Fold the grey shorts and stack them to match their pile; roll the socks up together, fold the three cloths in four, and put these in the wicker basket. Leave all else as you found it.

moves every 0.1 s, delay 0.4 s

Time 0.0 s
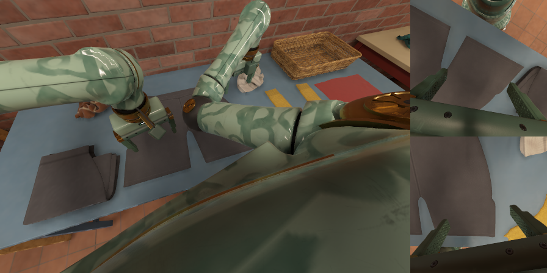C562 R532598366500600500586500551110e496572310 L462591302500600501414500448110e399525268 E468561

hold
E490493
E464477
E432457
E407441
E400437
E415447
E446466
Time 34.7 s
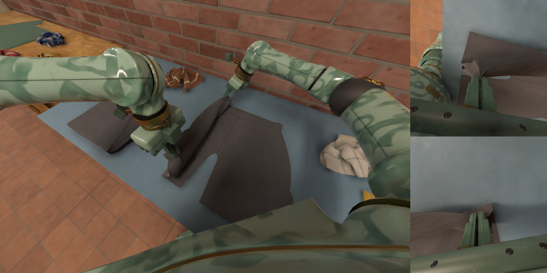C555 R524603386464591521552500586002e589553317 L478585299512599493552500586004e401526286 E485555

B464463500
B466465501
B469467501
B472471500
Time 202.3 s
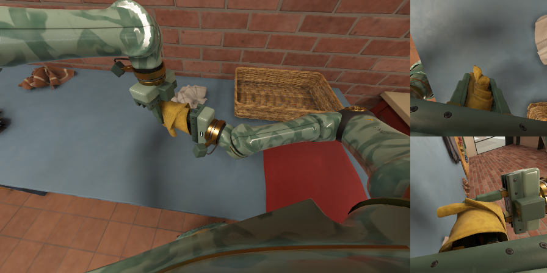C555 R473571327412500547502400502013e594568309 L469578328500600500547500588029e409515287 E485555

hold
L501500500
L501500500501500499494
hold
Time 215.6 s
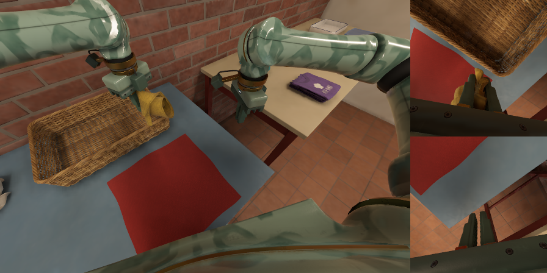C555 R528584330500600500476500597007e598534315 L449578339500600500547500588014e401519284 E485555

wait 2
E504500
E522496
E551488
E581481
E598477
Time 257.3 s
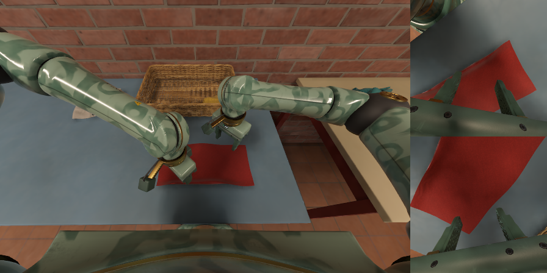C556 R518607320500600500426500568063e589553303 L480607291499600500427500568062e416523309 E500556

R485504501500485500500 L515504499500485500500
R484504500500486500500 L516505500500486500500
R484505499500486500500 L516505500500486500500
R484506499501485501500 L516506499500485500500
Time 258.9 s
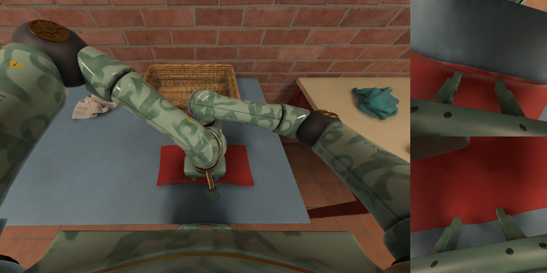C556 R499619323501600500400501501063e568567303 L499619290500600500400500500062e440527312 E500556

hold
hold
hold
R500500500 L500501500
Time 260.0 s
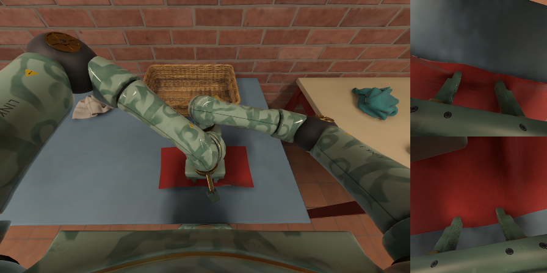C556 R499623323500600500400500501063e568570302 L499623291500600500400500500062e441531313 E500556

R501501499501500500503 L499501499500500500504
hold
R500501499500500500500
hold
hold
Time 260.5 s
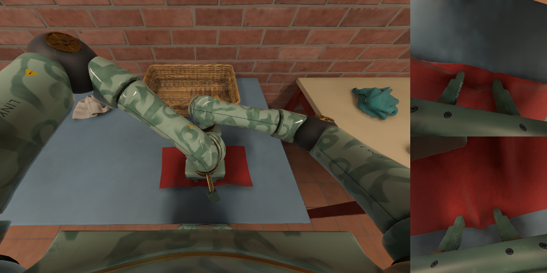C556 R499623323500600500400500501053e568570302 L499623291500600500400500501052e441531313 E500556

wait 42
R500501500500500500490 L500501500499500500490
R500501500500500500490 L500501500499500500490
L500501499500500500500
hold
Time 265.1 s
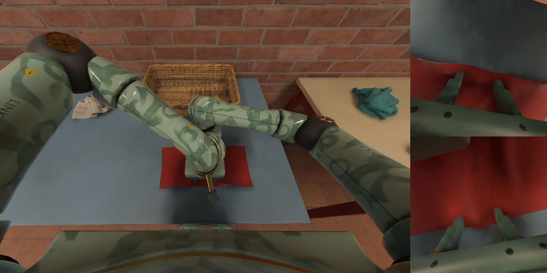C556 R499623323500600500400500501056e568570302 L499623290500600501400500500056e441531313 E500556

hold
hold
R500501499500500500490 L500501500500500500490
R500501499500500500490 L500501500500500500490
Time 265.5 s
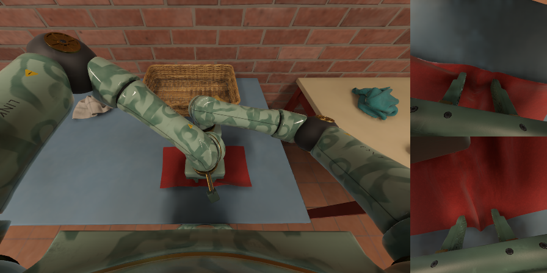C556 R499623323500600500400500501046e568570302 L499623291500600500400500500046e441531313 E500556

hold
R500501500500500500503 L500501499500500500504
R500501500500500500493 L500501499500500500493
R500501500500500500490 L500501499500500500490
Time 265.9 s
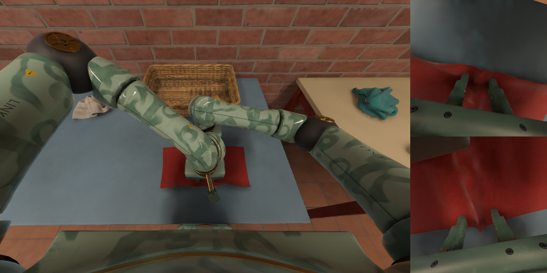C556 R499623323500600500400500501037e568570302 L499623291500600500400500500037e441531313 E500556

hold
hold
R501501499500500500490 L500501500499500500490
R501501499500500500490 L500501500499500500490
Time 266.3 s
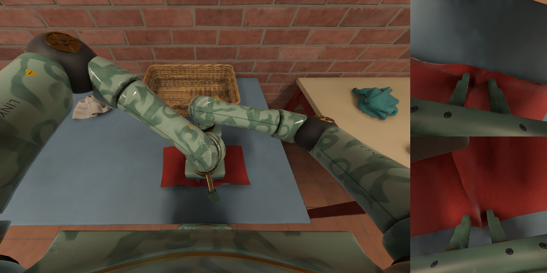C556 R499623323500600500400500500030e568570302 L499623290500600501400500500031e441531313 E500556

R500501500500500500504 L500501499500500500500
L500501499500500500503
hold
hold
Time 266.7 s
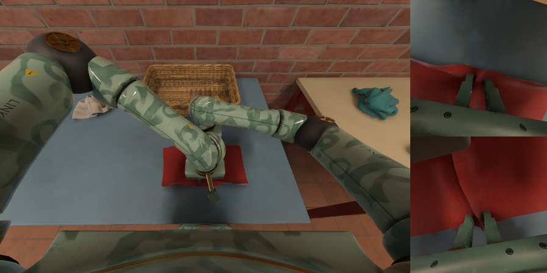C556 R499623323500600500400500500020e568570302 L499623291500600500400500500021e441531313 E500556

R500501499500500500490 L500501500500500500490
R500501499500500500490 L500501500500500500490
R500501500500500500490
R500501500
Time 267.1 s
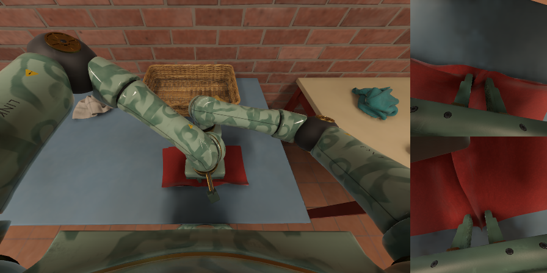C556 R499623323500600500400500500024e568570302 L499623290500600500400500501024e441531313 E500556

R500501500500500500503
R500501500500500500495 L500501500500500500493
hold
hold
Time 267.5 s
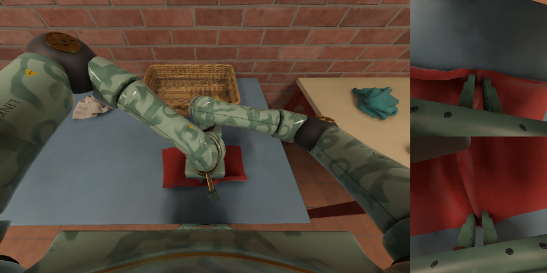C556 R499623323500600500400500500013e568570302 L499623291500600500400500501015e441531313 E500556

hold
hold
hold
R500500500 L500500500
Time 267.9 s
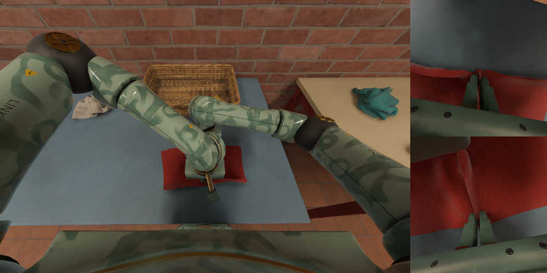C556 R499623323500600500400500500007e568570302 L499623291500600500400500501007e441531313 E500556

R500500500500500500505 L500500500500500500505
R500500500500500500503
hold
L500500499500500500497
R500500499500500500497
hold
R500500500500500500507 L500500500
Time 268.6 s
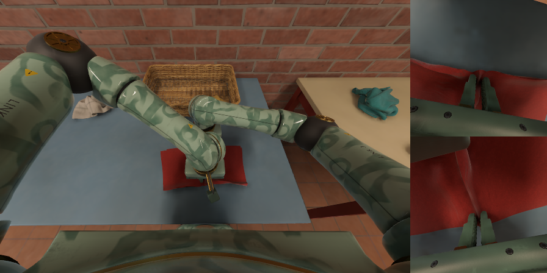C556 R499623323500600500400500500009e568570302 L499623291500600500400500501012e441531313 E500556

hold
hold
hold
hold
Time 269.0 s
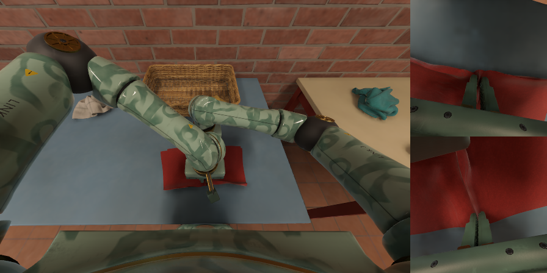C556 R499623323500600500400500500002e568570302 L499623291500600500400500501008e441531313 E500556

hold
R500500499500500500497
hold
R500500500500500500504
R500500500
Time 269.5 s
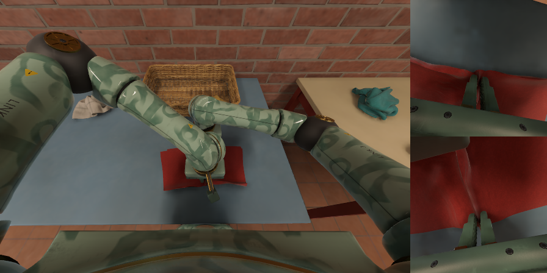C556 R499623323500600500400500500009e568570302 L499623291500600500400500501008e441531313 E500556

hold
hold
R500500499500500500495 L500500500500500500495
hold
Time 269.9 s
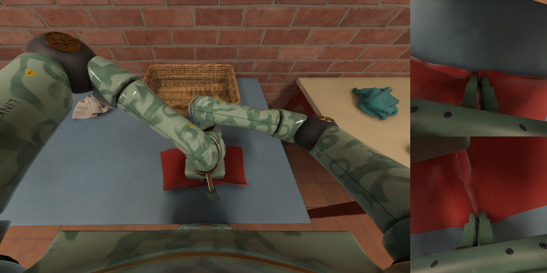C556 R499623323500600500400500500007e568570302 L499623291500600500400500501008e441531313 E500556

R500500500
hold
L500500499
hold
hold
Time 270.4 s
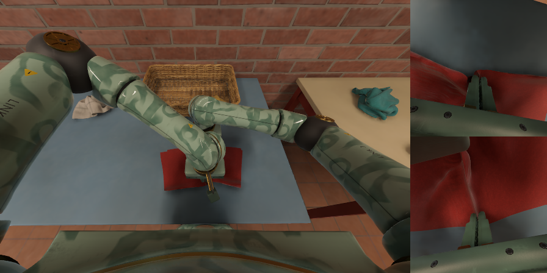C556 R499623323500600500400500500002e568570302 L499623291500600500400500501002e441531313 E500556

hold
R500492502 L500493502
R500485504 L500485504
R500481505 L500482505
R500481505 L500481505
R500480505 L500480505
R500479506 L500479505
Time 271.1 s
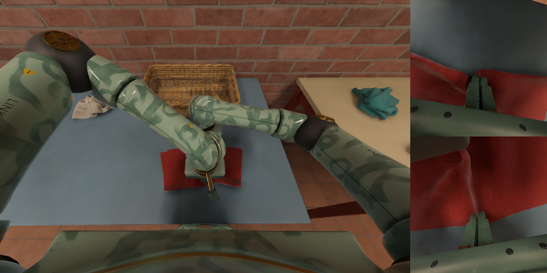C556 R499620324500600500400500500002e568568303 L499621291500600500400500501002e440528312 E500556

R500478506 L500478505
R500477506 L500477506
R500476506 L500476506
R500475506 L500476506
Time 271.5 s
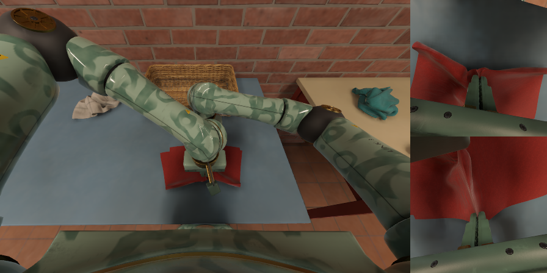C556 R499612326500600500400500500002e568562306 L499612294500600500400500501002e438522311 E500556

R499475506 L500475506
R499474506 L500474507
R500473507 L500473507
R500472507 L500472507
